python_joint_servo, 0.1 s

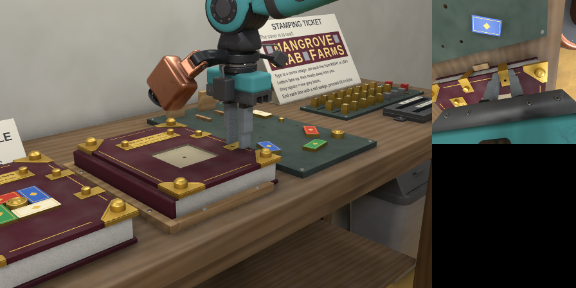R joints -12 0 108 0 72 -77, 632 121 47, 0 0 -100, -100 2 0, 21. Base. Camera 78 705 315, 68 -65 -32, -69 -72 -1
arm.servo_j([-0.211, 0.004, 1.888, -0.004, 1.250, -1.341])
arm.gripper.move(0.021)
base.move(0.000, 0.000, 0.000)

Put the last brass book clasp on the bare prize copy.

arm.servo_j([-0.212, 0.006, 1.885, -0.004, 1.251, -1.339])
arm.gripper.move(0.031)
